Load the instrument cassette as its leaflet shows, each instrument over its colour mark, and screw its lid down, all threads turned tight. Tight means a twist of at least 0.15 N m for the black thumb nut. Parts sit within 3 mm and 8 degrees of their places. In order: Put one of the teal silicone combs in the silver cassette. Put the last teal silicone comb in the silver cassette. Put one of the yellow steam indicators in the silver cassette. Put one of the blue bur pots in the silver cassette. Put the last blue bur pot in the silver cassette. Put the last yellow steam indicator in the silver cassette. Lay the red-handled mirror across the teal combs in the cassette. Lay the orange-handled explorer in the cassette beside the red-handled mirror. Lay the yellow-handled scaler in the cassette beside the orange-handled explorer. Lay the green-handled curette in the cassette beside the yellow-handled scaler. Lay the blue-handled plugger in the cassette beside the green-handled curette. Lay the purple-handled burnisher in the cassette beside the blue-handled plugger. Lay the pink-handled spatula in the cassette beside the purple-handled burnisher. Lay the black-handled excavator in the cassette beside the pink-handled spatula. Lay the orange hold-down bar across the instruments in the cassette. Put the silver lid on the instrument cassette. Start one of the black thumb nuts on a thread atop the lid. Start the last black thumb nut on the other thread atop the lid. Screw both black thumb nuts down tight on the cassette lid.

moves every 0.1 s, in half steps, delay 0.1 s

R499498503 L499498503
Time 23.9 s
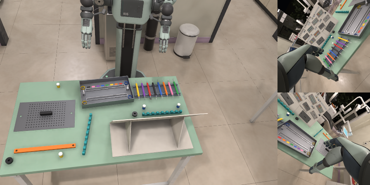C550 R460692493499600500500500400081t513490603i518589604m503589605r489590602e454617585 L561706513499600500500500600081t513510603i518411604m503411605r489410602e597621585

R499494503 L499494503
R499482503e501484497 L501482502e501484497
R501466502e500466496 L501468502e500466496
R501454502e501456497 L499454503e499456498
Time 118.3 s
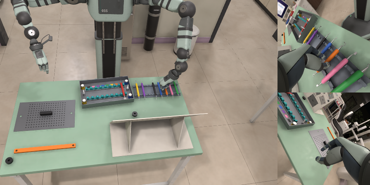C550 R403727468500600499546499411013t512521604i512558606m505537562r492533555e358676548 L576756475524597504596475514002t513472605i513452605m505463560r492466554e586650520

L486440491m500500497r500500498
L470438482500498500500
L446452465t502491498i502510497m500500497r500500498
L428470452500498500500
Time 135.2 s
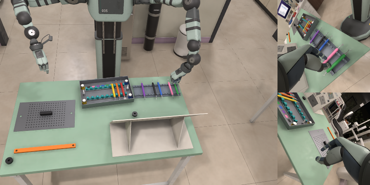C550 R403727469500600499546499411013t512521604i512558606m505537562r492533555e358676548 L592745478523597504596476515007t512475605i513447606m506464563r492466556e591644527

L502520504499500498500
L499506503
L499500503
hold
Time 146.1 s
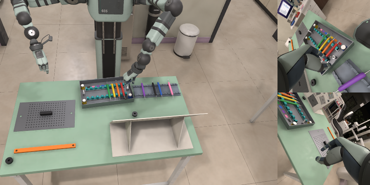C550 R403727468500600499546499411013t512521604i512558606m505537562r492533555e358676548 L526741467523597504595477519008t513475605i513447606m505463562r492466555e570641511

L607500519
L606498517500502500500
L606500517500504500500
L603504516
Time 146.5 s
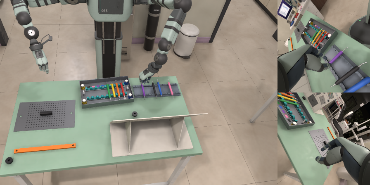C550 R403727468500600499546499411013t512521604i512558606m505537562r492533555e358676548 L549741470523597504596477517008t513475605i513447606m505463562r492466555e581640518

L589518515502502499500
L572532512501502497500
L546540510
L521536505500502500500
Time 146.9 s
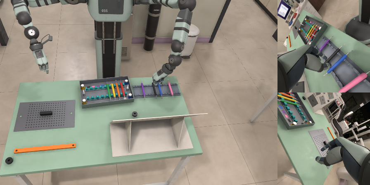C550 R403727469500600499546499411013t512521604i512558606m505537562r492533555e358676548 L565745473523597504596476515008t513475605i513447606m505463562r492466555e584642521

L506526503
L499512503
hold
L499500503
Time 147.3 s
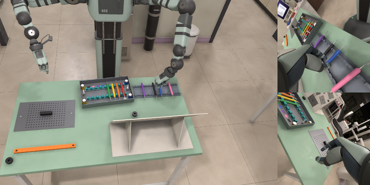C550 R403727468500600499546499411013t512521604i512558606m505537562r492533555e358676548 L568751473523597504596476514008t513475605i513447606m505463562r492466555e585646519

hold
hold
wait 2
L501500502t500501500i500499500
L500504500
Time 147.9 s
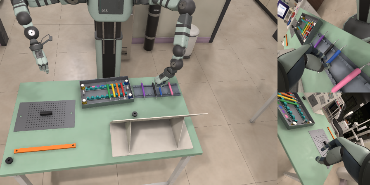C550 R403727468500600499546499411013t512521604i512558606m505537562r492533555e358676548 L568751473524597504596476514008t513475605i513446606m505463562r492466555e584646519

L498510501498498501500
L499512503
L499510503
L501510502499500498500
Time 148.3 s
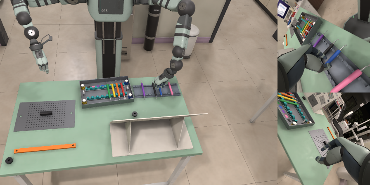C550 R403727468500600499546499411013t512521604i512558606m505537562r492533555e358676548 L567754473523597504596477515009t513476605i513446606m505463562r492466555e585648519

L501510502
L501510502
L499510503
L499508503
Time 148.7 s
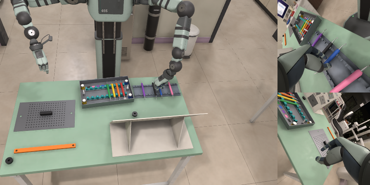C550 R403727468500600499546499411013t512521604i512558606m505537562r492533555e358676548 L567756473524597504596476515009t513476605i513446606m505463562r492466555e584649518

L501504502
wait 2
Lt500498500i500503500
Lt500495500i500507500
L501500502t500494500i500507500
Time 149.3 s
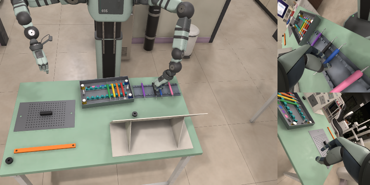C550 R403727468500600499546499411013t512521604i512558606m505537562r492533555e358676548 L567757473524597503596476515009t513476605i513446606m505463562r492466555e584650518

Lt500494499i501508499
Lt500498499i501505498
Lt500494498i501508497m500500499r500500499
Lt501491497i502509496m500500497r500500497
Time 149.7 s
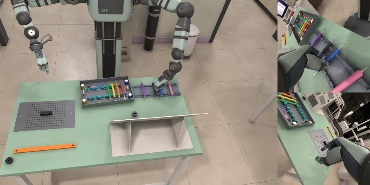C550 R403727468500600499546499411013t512521604i512558606m505537562r492533555e358676548 L567757473524597503596476515003t513472605i513451606m505463562r492466555e584650518

L502486504i502508497e505496504
L501466502i501508498m500500497e507484510
L491448496t501492498m500500497r500500498
L476436488r500500498
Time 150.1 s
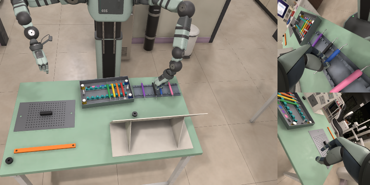C550 R403727468500600499546499411013t512521604i512558606m505537562r492533555e358676548 L567754473524597503596476515002t513472604i514452606m505463559r492466553e585648519

L454442472500498500500
L433460458m500500498r500500498
L418480450500498500500
L411492450500498500500
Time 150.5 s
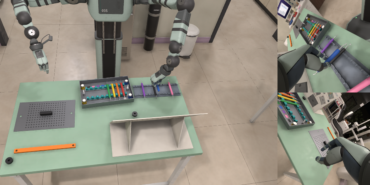C550 R403727469500600499546499411013t512521604i512558606m505537562r492533555e358676548 L556742466524597504596476516002t513472605i513452606m505463556r492466550e578642515

L406498454500496500500m500500498r500499499
L404500462
L402500472498498501500
L401498479498496501500
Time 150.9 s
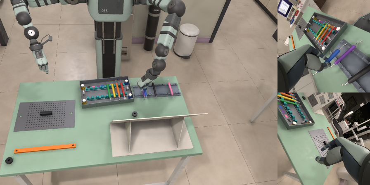C550 R403727468500600499546499411013t512521604i512558606m505537562r492533555e358676548 L538742457524597505595475518002t513472605i513452606m505463555r492465549e568644508

L400498487e444518475
L398498495500498500500e443518478
L398500504500498500500
L398498513498496501500
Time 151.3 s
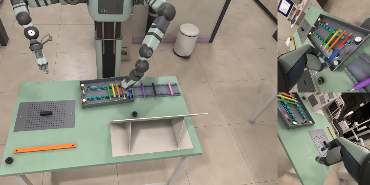C550 R403727468500600499546499411013t512521604i512558606m505537562r492533555e358676548 L513742453524597505595475520002t513472605i513452606m505463554r492465549e552647502

L400500521
L401502527498498501500
L412514526500498500500
L428528522500498500500
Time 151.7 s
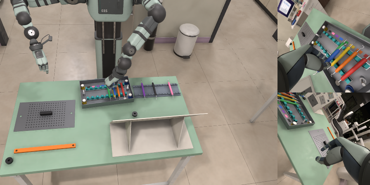C550 R403727468500600499546499411013t512521604i512558606m505537562r492533555e358676548 L494742456524597505594476522002t513472605i513452606m505463554r492465549e543648500

L454536515
L480536508
L496526505
L502512504
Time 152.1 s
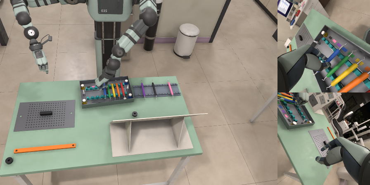C550 R403727468500600499546499411013t512521604i512558606m505537562r492533555e358676548 L483749459524597505594475523002t513472605i513452606m505463554r492465549e535654499

L504504503
hold
hold
hold
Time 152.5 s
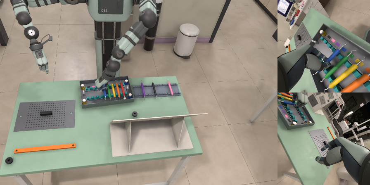C550 R403727468500600499546499411013t512521604i512558606m505537562r492533555e358676548 L483751459524597505594475523002t513472605i513452606m505463554r492465549e534655499

hold
L501502502
L501506502501498502500
L499510503503498501500
L499510503
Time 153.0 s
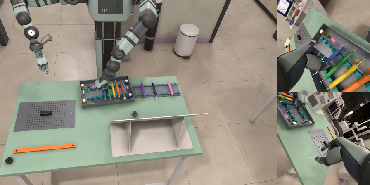C550 R403727468500600499546499411013t512521604i512558606m505537562r492533555e358676548 L483752459524597505594476523002t513472605i513452606m505463554r492465549e534656499

L499510503
L502510504501500502500
L502508504
L503508501500500500500
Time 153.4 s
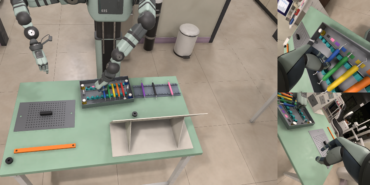C550 R403727468500600499546499411013t512521604i512558606m505537562r492533555e358676548 L482755459523597507594476523002t513472605i513452606m505463554r492465549e533658499

hold
hold
L502500504
hold
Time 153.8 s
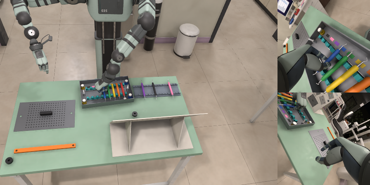C550 R403727468500600499546499411013t512521604i512558606m505537562r492533555e358676548 L482756459523597507594476523002t513472605i513453606m505463554r492465549e533659499

hold
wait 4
Lt501493498i501506498
Lt500497499i500502499
Lt500501500i500499500
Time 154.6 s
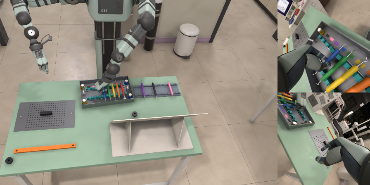C550 R403727468500600499546499411013t512521604i512558606m505537562r492533555e358676548 L482756459523597507594476523002t513472605i513453606m505463554r492465549e533659499

hold
Lt500501500i500499500
Lt500501500i500499500
Lt500503500i499497500
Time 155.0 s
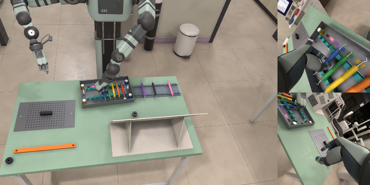C550 R403727468500600499546499411013t512521604i512558606m505537562r492533555e358676548 L483756459524597507594476523005t513474605i513451606m505463554r492465549e533659499

Lt500504500i499496500
Lt500503500i499496500m500500501r500500501
Lt500500499m500499503r500501504
L502496504t500498500m500499504r500501505
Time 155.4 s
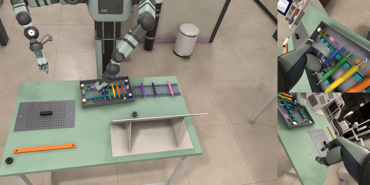C550 R403727468500600499546499411013t512521604i512558606m505537562r492533555e358676548 L483756459523597507594476523010t512477605i513448606m505463554r492465549e533659499

L502480504t500497500
L504460503i500500499m500502504r500500503
L518442504m500502504e524460503
L539434509500502500500m500501503e544454506
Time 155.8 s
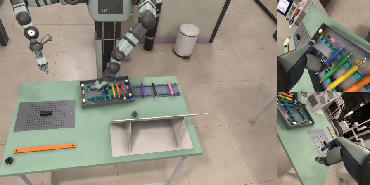C550 R403727468500600499546499411013t512521604i512558606m505537562r492533555e358676548 L483751459523597507594476523007t513475605i513447605m505463559r492466554e536654499

L568448514m500500502
L592468517500504500500
L607486519500506500500
L609494520500506500500
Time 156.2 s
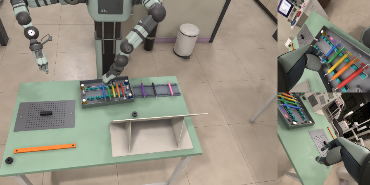C550 R403727468500600499546499411013t512521604i512558606m505537562r492533555e358676548 L498741461523597506595476521007t513475605i513447605m505464562r492466555e551645502

L609498522500504500500
L609498522499504498500
L608500520499504498500e568494530
L608504520500506500500
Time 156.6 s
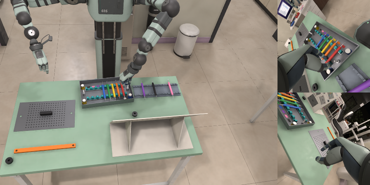C550 R403727468500600499546499411013t512521604i512558606m505537562r492533555e358676548 L519741465524597505595476519007t513475605i513447605m505464562r492466555e563641507

L598518519
L578530516500504500500
L548538511
L521536505
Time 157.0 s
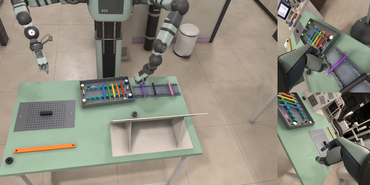C550 R403727469500600499546499411013t512521604i512558606m505537562r492533555e358676548 L539745469524597504596476515007t513475605i513447605m505464562r492466555e574643513

L505524502
L501512502
hold
hold
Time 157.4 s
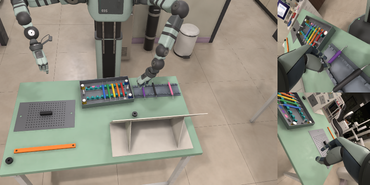C550 R403727468500600499546499411013t512521604i512558606m505537562r492533555e358676549 L541751469524597504596476515007t513475605i513447605m505464562r492466555e575646512

hold
L500510500t500502500i500499500
L500522500
L501526502
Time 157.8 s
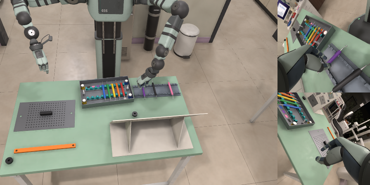C550 R403727469500600499546499411013t512521604i512558606m505537562r492533555e358676548 L541752469524597504596476515008t512475605i513446605m505464562r492466555e574648511

L501524502
L501518502
L502512504
hold
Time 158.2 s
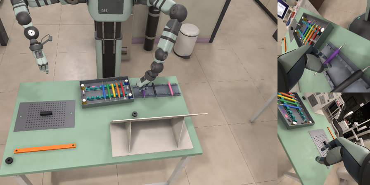C550 R403727468500600499546499411013t512521604i512558606m505537562r492533555e358676548 L541757469524597504596476515009t512477605i513446605m505464562r492466555e573651510

hold
hold
Lt500495500i500502500
Lt500494500i500504501
L501500502t500494500
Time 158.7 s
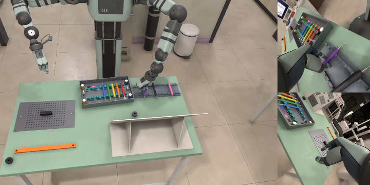C550 R403727468500600499546499411013t512521604i512558606m505537562r492533555e358676549 L541757469524597504596476515009t512476605i513446605m505464562r492466555e573651510

Lt500494500i500505500
Lt500495500i501507500
Lt500498499
Lt500494498i501507498
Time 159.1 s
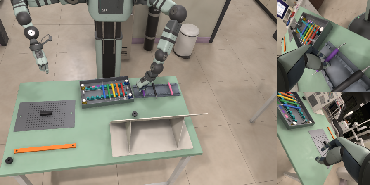C550 R403727468500600499546499411013t512521604i512558606m505537562r492533555e358676548 L541757469524597504596476515001t512471605i513450606m505464562r492466555e573651510

Lt501491497i502509496m500500497r500500497
L501488502t501490497
L501468502t501488497i501509497
L494448497t501489497m500500497r500500498
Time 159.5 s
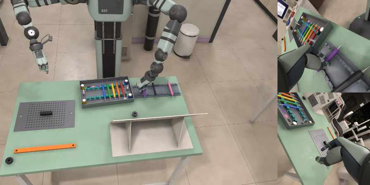C550 R403727468500600499546499411013t512521604i512558606m505537562r492533555e358676548 L541757469524597504596476515000t512470605i514452606m505463560r492466553e573651510

L482436487i501510497r500500498
L460440471500498500500e475478491
L437460452m500500497r500500498
L418482443502498499500
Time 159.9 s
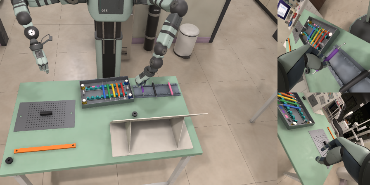C550 R403727469500600499546499411013t512521604i512558606m505537562r492533555e358676548 L535744464524597504596476516000t512469605i513451606m505463557r492466550e569644509

L410494443500496500500
L403498453m500499499r499499499
L399498467498496501500
L397500484500496500500
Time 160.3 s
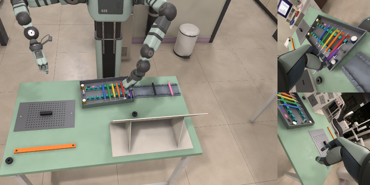C550 R403727468500600499546499411013t512521604i512558606m505537562r492533555e358676548 L515743452524597505595475518000t512469605i513451606m505463555r492465549e552648502

L395500498499496498500
L394500513497496499500
L396500525498496501500e443516494
L404510532
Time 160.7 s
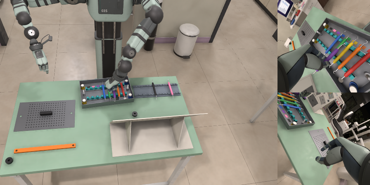C550 R403727468500600499546499411013t512521604i512558606m505537562r492533555e358676548 L492743452525597505594475521000t512469605i513451606m505462555r491465549e537651500

L420522533498498501500
L443532525498498501500
L472536515
L492530506
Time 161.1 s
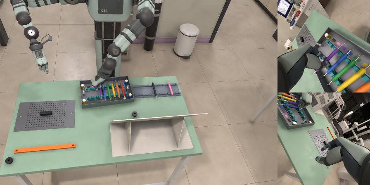C550 R403727468500600499546499411013t512521604i512558606m505537562r492533555e358676548 L477747457525597505594475522000t512469605i513451606m505462555r491465549e530655499

L501516502
hold
L502500504
hold
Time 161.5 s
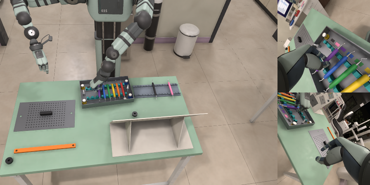C550 R403727468500600499546499411013t512521604i512558606m505537562r492533555e358676548 L476752457524597505594475523000t512469605i513451606m505462555r491465549e528658499

hold
hold
L503502501500498500500
L504506503
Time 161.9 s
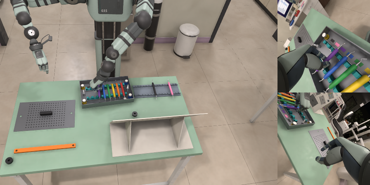C550 R403727468500600499546499411013t512521604i512558606m505537562r492533555e358676548 L476752458524597505594475523000t512469605i513451606m505462555r491465549e528658499

L505508504500498500500
L504508503500496500500
L504510503498496501500
L502510504
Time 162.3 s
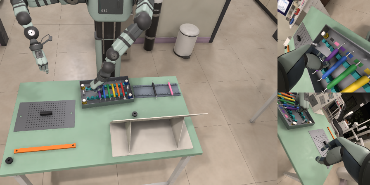C550 R403727468500600499546499411013t512521604i512558606m505537562r492533555e358676548 L476754457524597506594475525000t512469605i513451606m505462555r491465549e528659499

L502510504
L502508504
L502506504
hold
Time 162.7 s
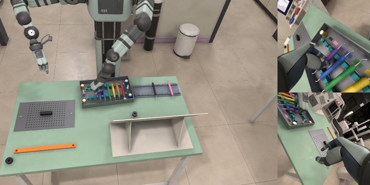C550 R403727468500600499546499411013t512521604i512558606m505537562r492533555e358676548 L477756458524597505594475525000t512469605i513451606m505462555r491465549e528661499

hold
Lt502492498
Lt501496499i501505499
Lt500501500i500499500
hold
